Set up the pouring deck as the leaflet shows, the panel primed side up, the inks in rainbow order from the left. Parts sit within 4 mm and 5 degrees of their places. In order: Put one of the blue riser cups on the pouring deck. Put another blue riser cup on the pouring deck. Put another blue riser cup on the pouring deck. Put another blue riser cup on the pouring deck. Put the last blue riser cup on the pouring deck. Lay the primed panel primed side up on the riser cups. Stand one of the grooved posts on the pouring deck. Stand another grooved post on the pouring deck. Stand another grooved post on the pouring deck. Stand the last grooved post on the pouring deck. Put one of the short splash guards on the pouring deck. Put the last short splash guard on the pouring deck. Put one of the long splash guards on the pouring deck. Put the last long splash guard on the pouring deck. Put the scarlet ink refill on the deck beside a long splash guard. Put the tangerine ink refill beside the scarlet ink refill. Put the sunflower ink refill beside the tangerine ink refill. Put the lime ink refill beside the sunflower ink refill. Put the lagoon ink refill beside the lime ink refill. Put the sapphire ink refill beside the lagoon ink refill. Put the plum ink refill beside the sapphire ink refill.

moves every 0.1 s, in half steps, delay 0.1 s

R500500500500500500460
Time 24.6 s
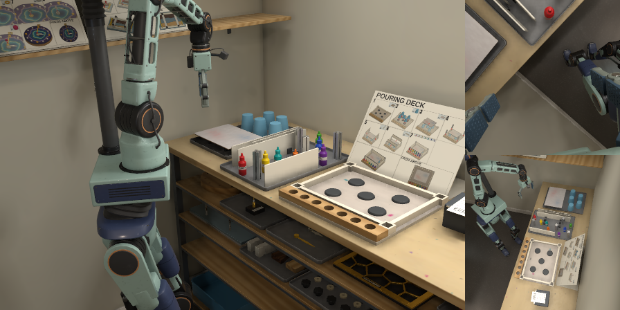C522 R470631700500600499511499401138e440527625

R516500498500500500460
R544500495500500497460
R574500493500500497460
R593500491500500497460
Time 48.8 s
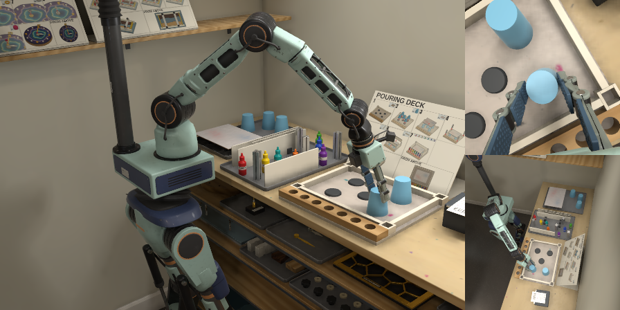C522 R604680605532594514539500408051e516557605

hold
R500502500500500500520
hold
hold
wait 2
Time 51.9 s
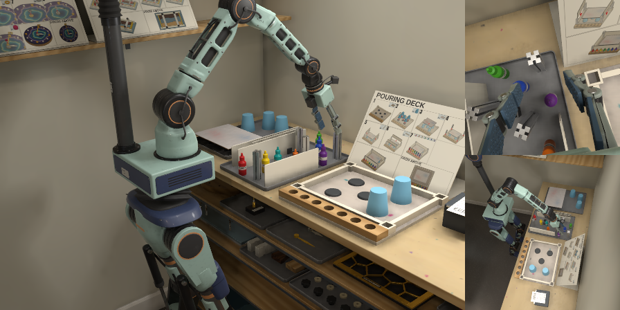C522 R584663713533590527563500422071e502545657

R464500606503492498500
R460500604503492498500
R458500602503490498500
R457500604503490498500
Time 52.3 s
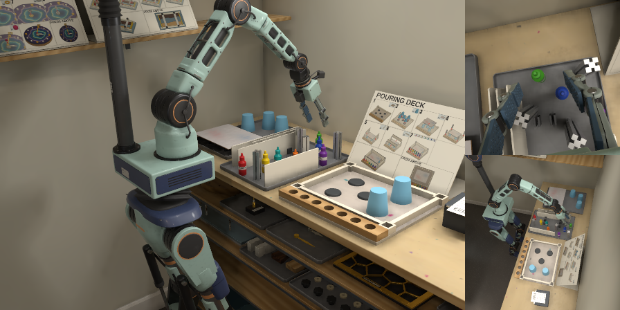C522 R576663736533589531568500426071e498548669

R455500605503492498500
R455500605503492498500
R457498604503492498500
R459498600502492499500
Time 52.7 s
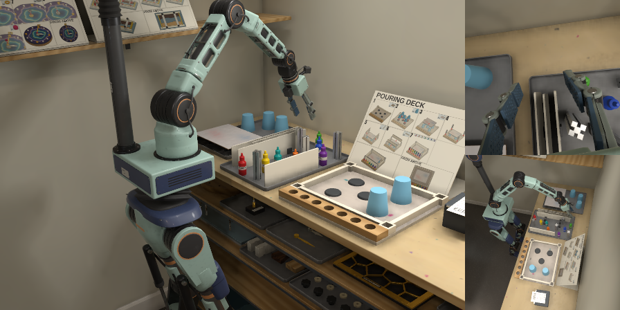C522 R566663759532588534572500431071e494553681

R457500601503492498500
R455504605503492498500
R454508603503494498500
R456516599503494498500
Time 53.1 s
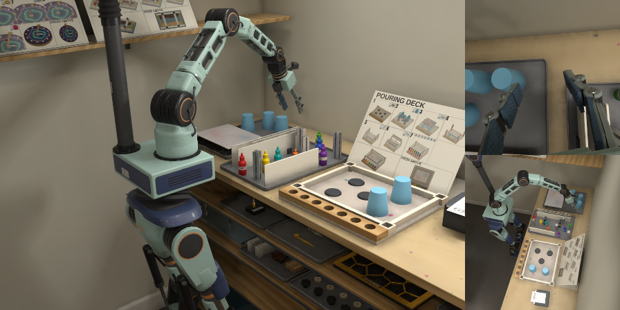C522 R557663782531588537576500435071e489562692

R460526594503494498500
R472538567502496499500
R486544535
R495526511
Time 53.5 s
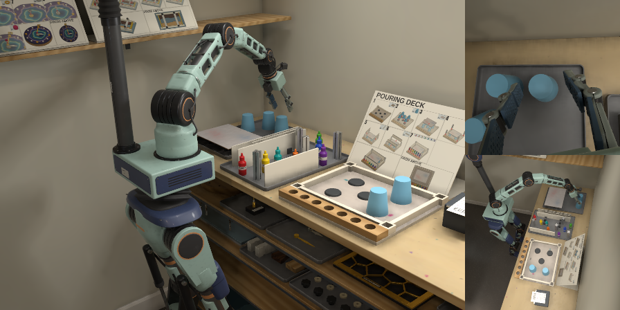C522 R548669801531587539578500438071e486575703

R500508503
hold
hold
hold
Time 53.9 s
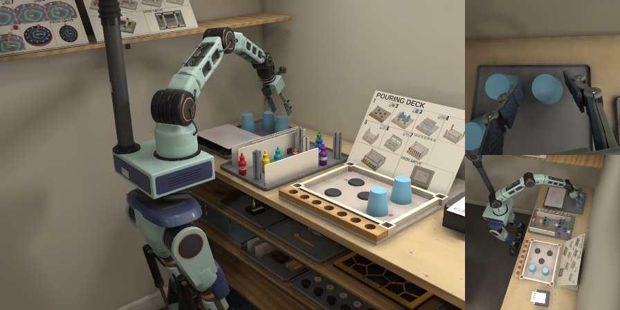C522 R548672802531587539579500438071e486578704

hold
R500520500
R500542500
R500550500
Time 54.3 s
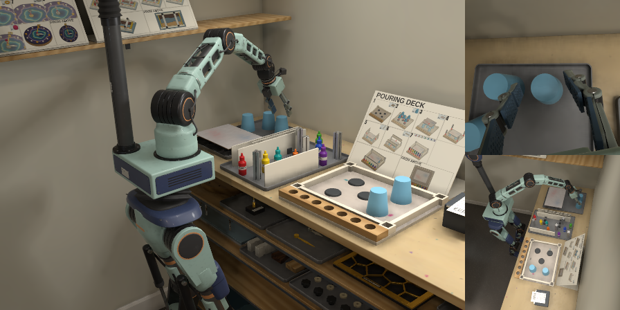C522 R548675802531587539579500438071e486578704

R500540500
R499524498
R500508500
hold
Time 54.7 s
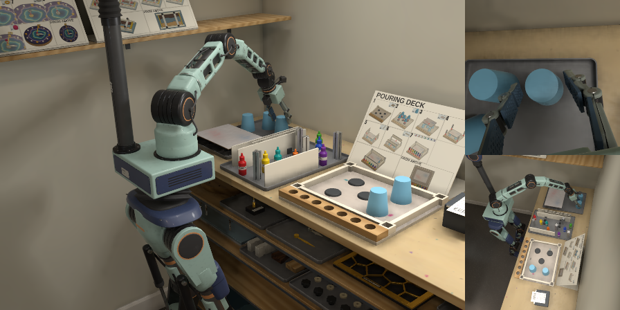C522 R548682802531587539579500438071e487583706

hold
R500500500500500500478
hold
hold
hold
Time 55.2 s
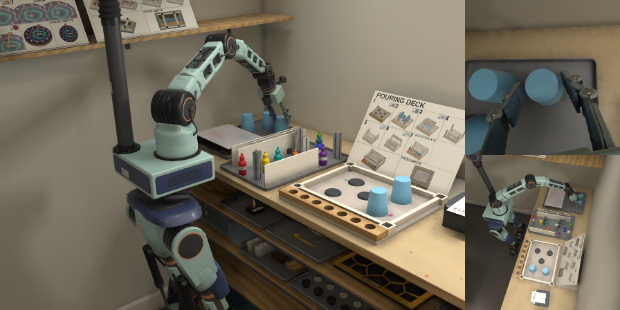C522 R548682802531587539579500438057e487583706

hold
hold
R500486500
R500460500500500500497
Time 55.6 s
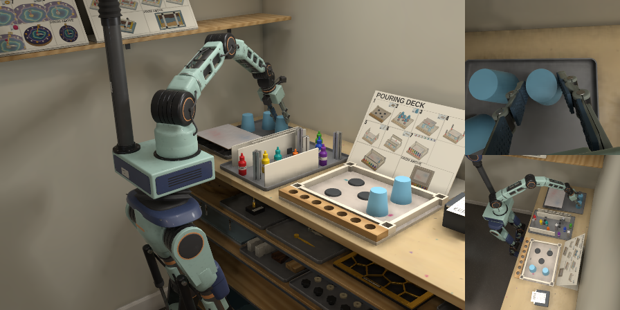C522 R548682802531587539579500438050e487583706

R501430494
R505408486
R512404472
R518412450
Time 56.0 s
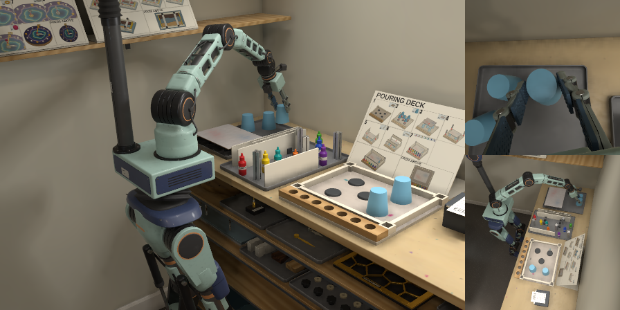C522 R549666800531586540579500438049e486574703

R525428429
R532448415
R536466407
R538482403
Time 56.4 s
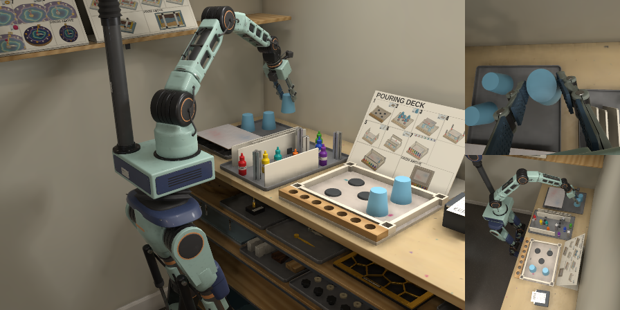C522 R554652784531586540579500438049e487558691

R537490398
R537496398
R537500398498498501500
R537502398
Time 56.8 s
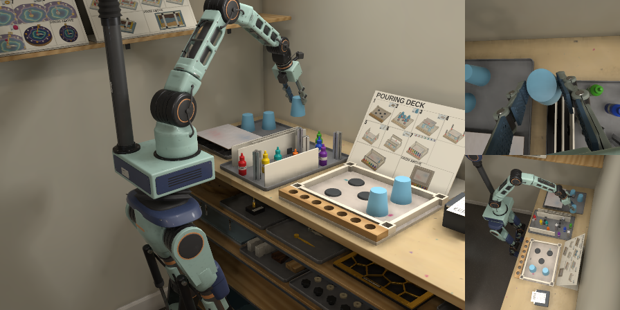C522 R562650762531586540579500438049e490548676

R537500398
R537500398
R539500397
R537500398
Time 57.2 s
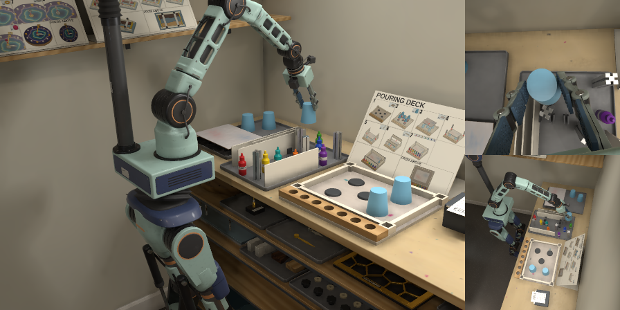C522 R570650740530586540579500439049e495542662

R537500398
R537500398
R537502401
R537502398
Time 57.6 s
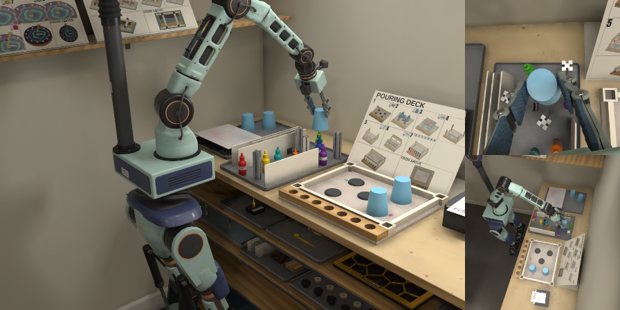C522 R578650717530587540579500439049e499540648

R537500398
R537500398
R537502398
R539504397
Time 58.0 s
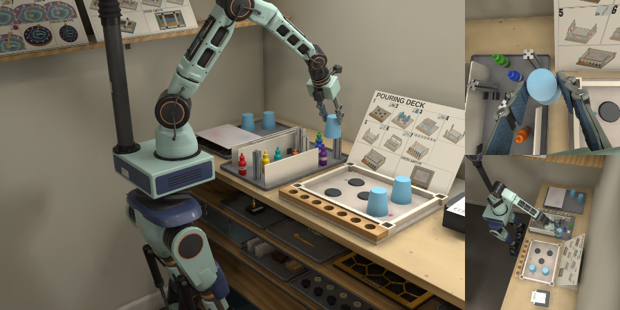C522 R586650695530587540579501439049e501539634

R537510398
R537518398499500498500
R535534405
R532550412
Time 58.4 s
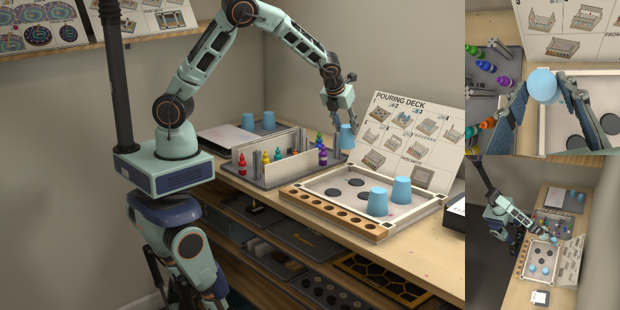C522 R593652676530587540580500439049e504542622

R527568428
R520586446
R512586469
R505570486
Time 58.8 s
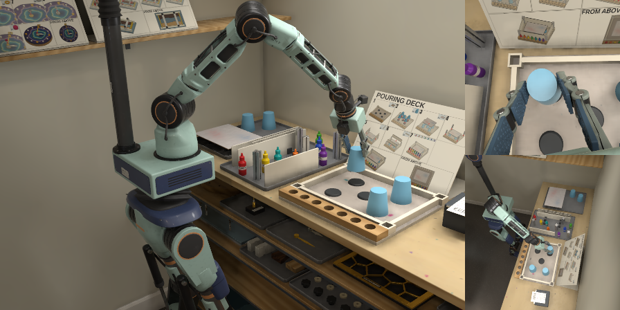C522 R600669659530587540580501440049e513551612

R501546494
R499518498
hold
hold
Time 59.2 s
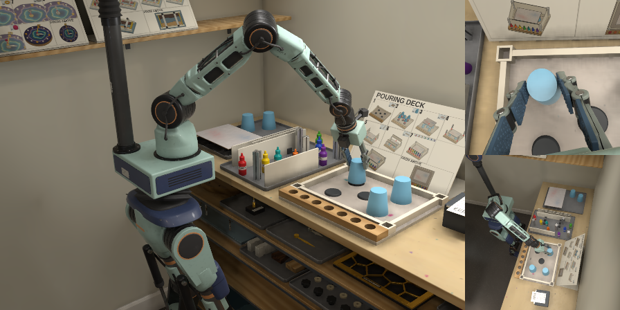C522 R600677658530586540580500439049e518557609

hold
R500506500
R500512500
R500514500
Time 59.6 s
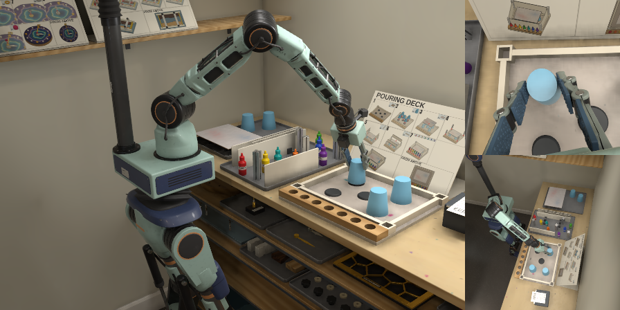C522 R600678658530587540579500439049e518557609

R500512500
hold
R500504500
hold
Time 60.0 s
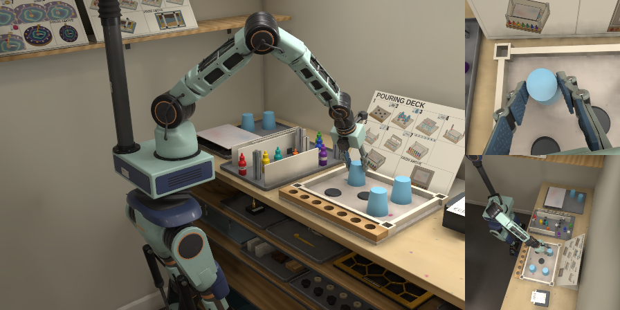C522 R600679658531586540579500439050e519558609

hold
R500502500500498500520
hold
hold
R501500502
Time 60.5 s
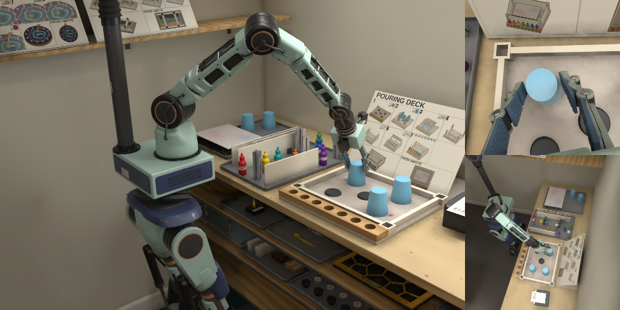C522 R600680658530586540580500440063e519558608

hold
hold
R500486500
R500460500
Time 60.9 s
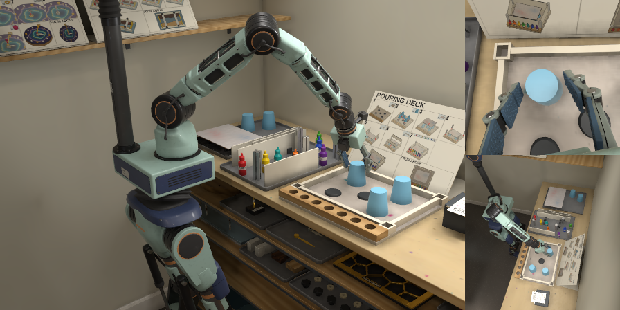C522 R600680658530586540580500440070e519558608

R494434509
R483420527500498503500
R469426552498494504500
R460448574497492502500
